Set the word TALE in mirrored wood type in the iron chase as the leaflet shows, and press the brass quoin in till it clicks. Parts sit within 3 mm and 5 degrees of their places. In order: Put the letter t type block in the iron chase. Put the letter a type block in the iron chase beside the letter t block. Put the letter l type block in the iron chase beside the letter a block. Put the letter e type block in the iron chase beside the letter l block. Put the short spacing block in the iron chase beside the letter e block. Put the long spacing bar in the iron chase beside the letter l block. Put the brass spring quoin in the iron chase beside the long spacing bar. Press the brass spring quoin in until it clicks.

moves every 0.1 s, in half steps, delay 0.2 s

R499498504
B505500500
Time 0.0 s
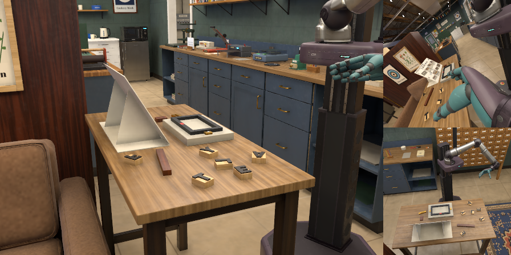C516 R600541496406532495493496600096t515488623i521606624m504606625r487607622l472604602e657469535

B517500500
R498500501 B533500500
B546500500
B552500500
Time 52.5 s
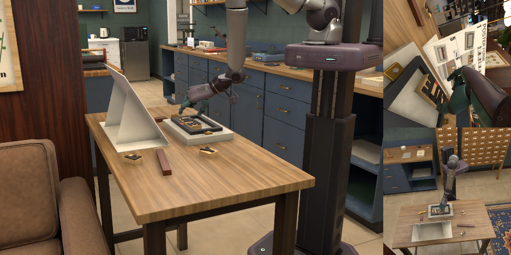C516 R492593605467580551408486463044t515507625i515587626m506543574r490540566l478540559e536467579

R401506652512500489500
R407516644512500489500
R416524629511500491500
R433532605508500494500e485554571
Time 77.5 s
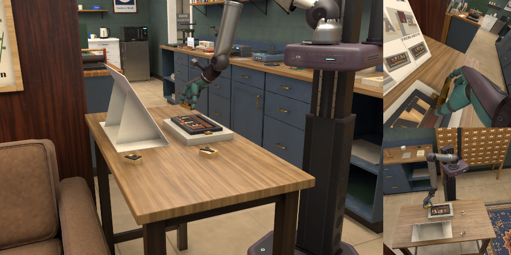C516 R495593633468593483452500588059t515496625i515595626m507545563r490542556l478542551e545460624

R575510389502516494500
R557518415501512496500
R540520443501508498500
R522518469t502525502i501473500r500501500
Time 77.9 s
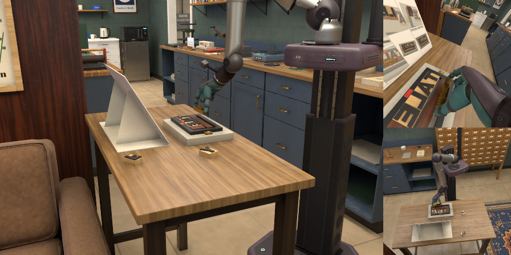C516 R509594612470594487461500592059t515496625i515595626m507545563r490542556l478542551e540460610

R510512486
R506506495
hold
hold
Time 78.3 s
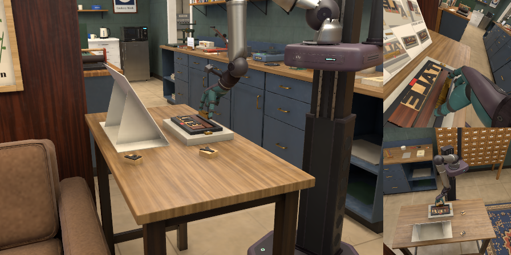C516 R510596609470594487462500592060t516495625i515594626m507545563r490543556l478542551e538463607

R502510499504500495500e495508496
R502518499505502489500
R502522499506502487500
R502518499
R497510497502500494500
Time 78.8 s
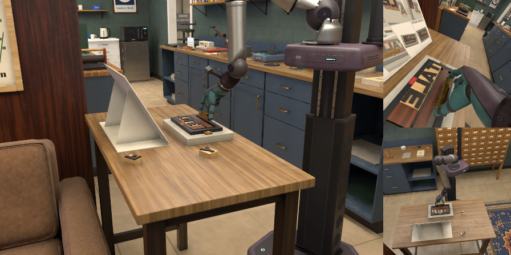C516 R511599609474596490462500593060t516495625i515594626m507545563r490543556l478542551e537464606

R491504495
R487500494500500500500
R489500495498500506500
R498502499494500515500
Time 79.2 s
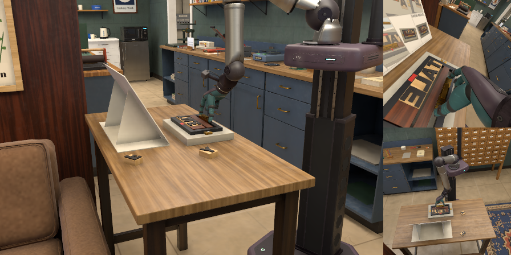C516 R510600609476597490462500593060t516495625i515594626m507545563r490543556l478542551e536465604

R506506502490500526500
R508508502490500526500
R508512502492500519500
R506514502
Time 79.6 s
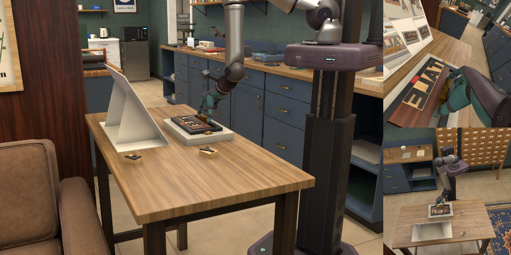C516 R509601608468594488462500593060t515495625i515594626m507545563r490543556l478542551e535469608

R504516501
R504512501
hold
hold
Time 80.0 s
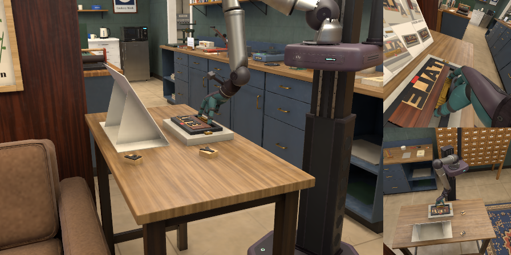C516 R509603609463592485462500593060t515495625i515594626m507545563r490543556l478542551e534473610

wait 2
R502502499t500512502i500487501
Rt499500500i500499500
Rt500498499i500502500
R502496501t500496499i500503500
R502482501502500501500t500495499i500507499m500499503r500499502l500499501
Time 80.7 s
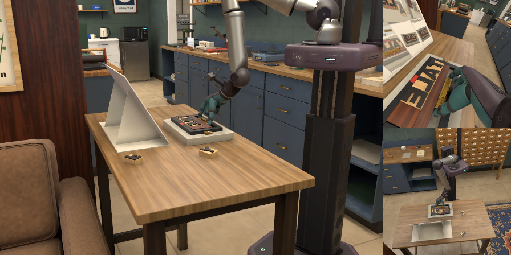C516 R509604609463592485462500593062t516494625i515596625m507545563r490543556l478542551e534473610

R499466502507500498500i500508498m500500506r500500504l501497503
R495454511519502493500t499498499i500505498m500498507r500499504l500499504
R488450526529504488500m500500506r500497504l500499503
R479456544538504484500m500500505r500498504l501499506
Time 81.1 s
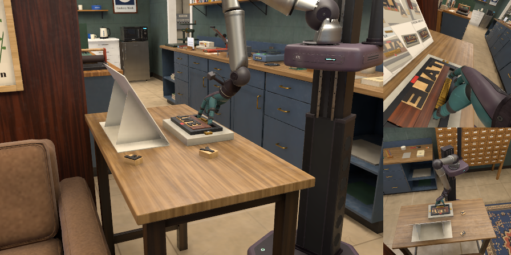C516 R509601609463592487462499593070t516489623i515605624m507544567r490542559l478540553e535469608

R472466559541504481500t500499500r500498504e504478457
R473482555536504484500r500500502l501500504e497498468
R480494540529502486500m500500501r500500502
R489502522r500500502
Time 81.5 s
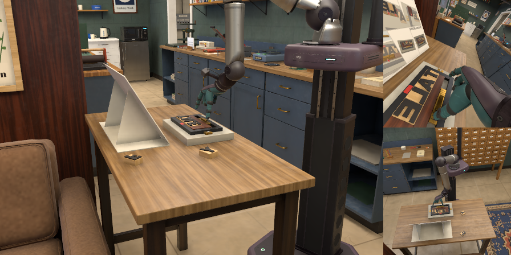C516 R506595616472596506463483592071t515488623i515605623m507544573r490540564l479539559e536464600

R497502510i500500501r500500502
hold
hold
hold
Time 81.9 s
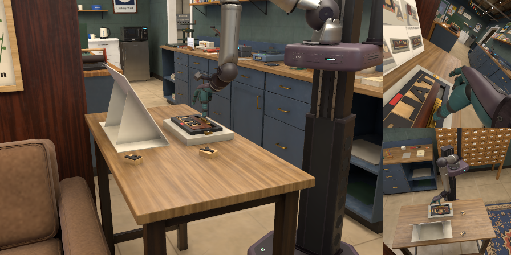C516 R504595621477596516463476590071t515488623i515605624m507544574r490540566l479539560e536466598

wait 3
R504498501
hold
hold
R501508502
R501518502
R502528501
R502530501
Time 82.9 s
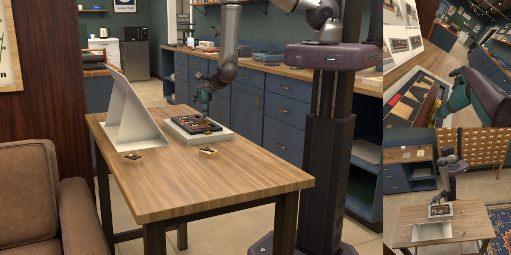C516 R504595621476596516463476590071t515488623i515605624m507544574r490540566l479539560e535467598

R504528499
hold
R504514495
R504500495t499502501
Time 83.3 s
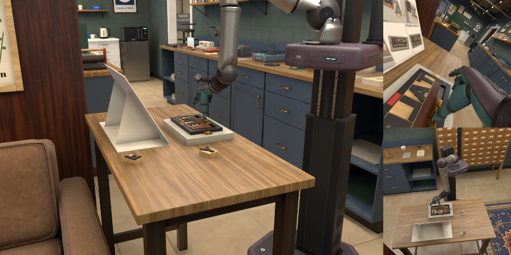C516 R504597622477596514463478590072t516487623i515605624m507544574r490540566l479539560e535467599

R504486493
R505478489503500503500
R515480471491500502500
R525492451475500499500t500499500
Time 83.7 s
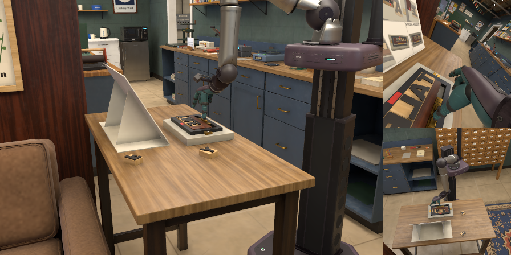C516 R504597621477596514463478590070t515489623i515605624m507544574r490540566l479539560e535466598

R531512438466500496500
R529526438464498496500
R521534456471500498500
R513536477482500499500e492524527
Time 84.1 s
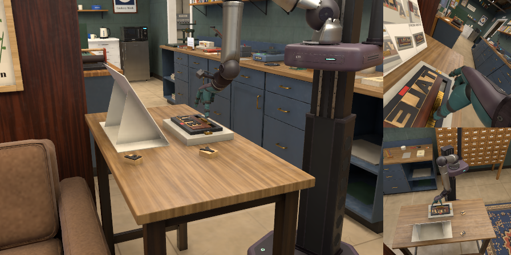C516 R508596613478598502463490592071t515489623i515605624m507544574r490540566l479539560e537463600

R506534493
R502530499
R502520501
R502512501t500509501i500491501
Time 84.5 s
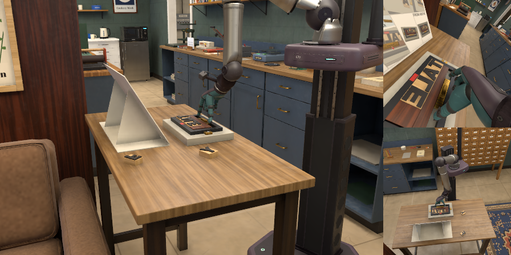C516 R509602608479597492463500593071t515488623i515605624m507544574r490540566l479539560e536467604

R502506501i500490501
Ri500492501
Rt500502501i500496501
Rt500512502i500486502m500500499r500501498l500500498
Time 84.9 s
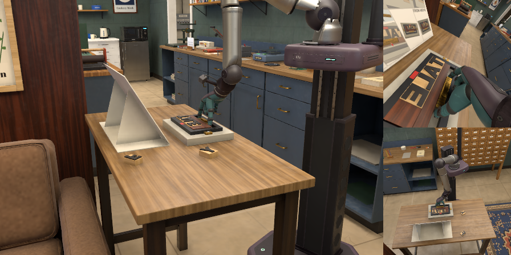C516 R509604608479597492462500593060t515496624i515598625m507544574r490540566l479539560e535469604

Rt500522502i501477502m500500497r500500497
Rt501528501i502471501r500500497l501500497
Ri502471501m500500497r500500497
Rt501527500i502470500m500500497r500500497l501501497
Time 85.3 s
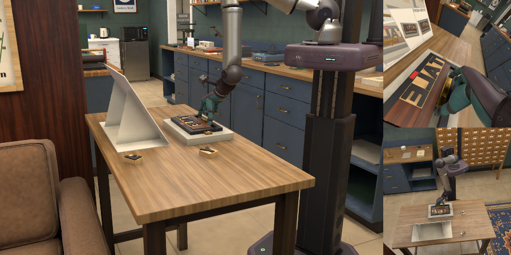C516 R509604608479597492462500593058t515497625i515597625m507544572r490540564l479539558e535469604

Rm500500497r500500497
R502496499m500500497r500500497l500500498
R502494501m500500497r500501497l500500498
hold
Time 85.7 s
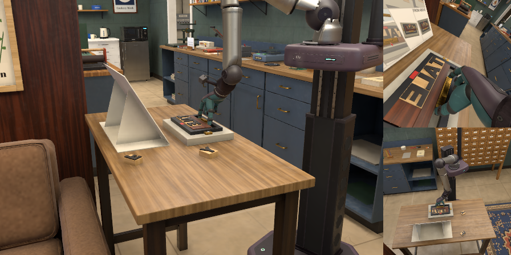C516 R509604608479597492463500593057t515498625i515596625m507544568r490540560l479540555e535469604

Rm500500497r500501498l500501498
hold
R502494499
Ri501471500m500501498r500501499l500501499
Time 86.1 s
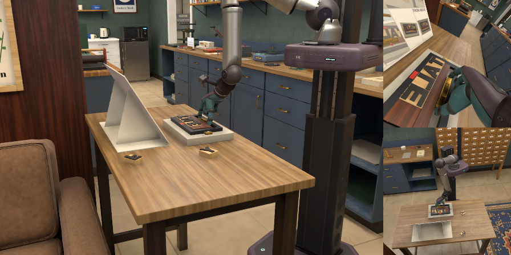C516 R509604608479597492463500593058t515498625i515596625m507544564r490541557l479541552e535469604

Rt501521501i501478501m500501499
R502498501t500507501i500493501
R502500501t500499500i500501500m500499501r500499501l500499501
Rt500497500i500503500
R504498501t501495500i501504500
R504492501t501492498i501508498m500500505r500500502l501499502
R504484501m500500506r499501504l501498503
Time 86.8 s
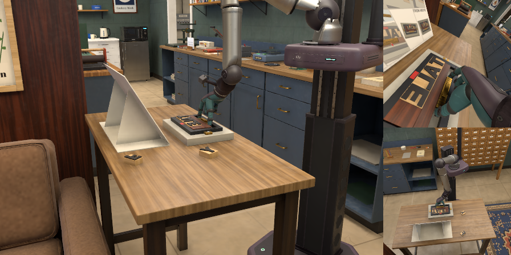C516 R509604608479597492462500593063t515494625i515601625m507544564r490541558l478541552e535469604

R504466501t500497499i500503499m500499507r500500504l501499505
R504448501m500500506
R508428502r500500502l500500503
R513414504r500500502
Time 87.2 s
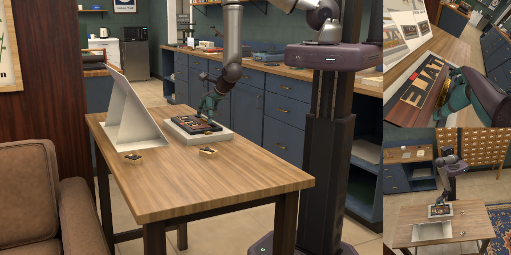C516 R509600608479597492463500593071t516488623i515606623m507543572r490541562l479539557e537464603

R522410509l500500502e557412504
R530414511r500500502
R532432512r500500502
R526450512
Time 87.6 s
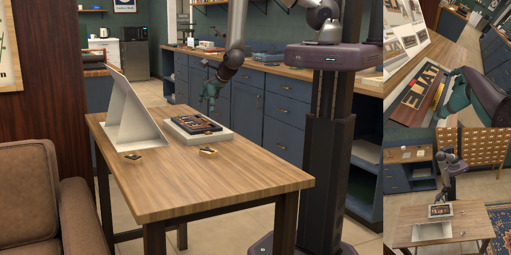C516 R512586609479597492462500593072t515488623i515606623m507543574r490541564l479539559e545451603

R519470508r500499501
R511482505
hold
hold
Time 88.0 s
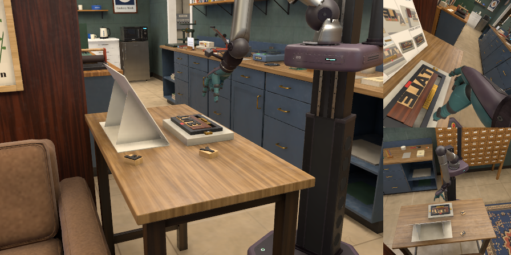C516 R515580611479597492462500593072t515488623i515606623m507543574r490540566l479539560e551444604

hold
hold
hold
hold
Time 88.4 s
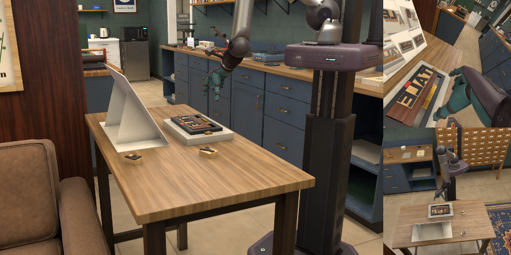C516 R516579611479597492462500593072t515488623i515606623m507543574r490540566l479539560e551444604

hold
hold
hold
hold
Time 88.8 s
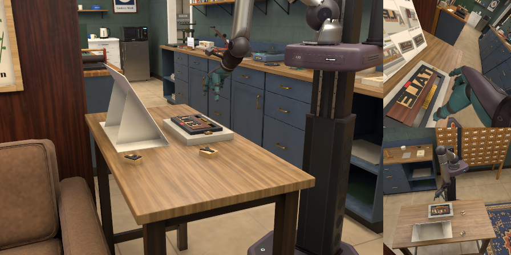C516 R516579611479597492462500593072t515488623i515606623m507543574r490540566l479539560e551444604

done
